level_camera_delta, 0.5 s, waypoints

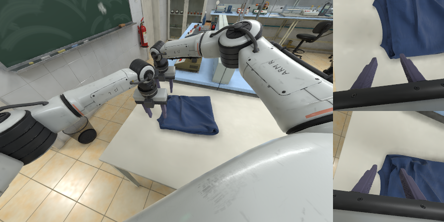R -6 430 564, 10 97 23, 99 -7 -14, 64. L -44 429 360, 12 98 14, 98 -10 -14, 64. Base. Head -25 48. Camera 1331, 0 74 67, 100 0 0

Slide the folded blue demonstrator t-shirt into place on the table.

R513552503483512501506 L521551504497491501500 B500500500
